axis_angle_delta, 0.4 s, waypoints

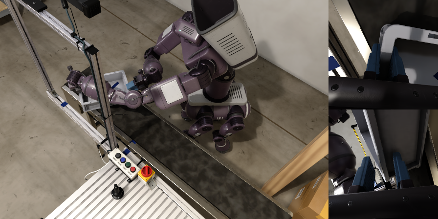R 637 143 73, 89 25 -37, -36 -9 -93, 34. L 946 124 54, 10 -37 -93, -96 -27 1, 14. Camera 555 1171 1346, -8 -56 -82, -100 5 6

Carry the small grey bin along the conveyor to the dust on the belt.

right position: 0.0 0.0 0.0; rotation: 0.22 -0.64 0.74 0.8; gripper: 2.6
left position: 0.0 0.0 0.0; gripper: 0.0
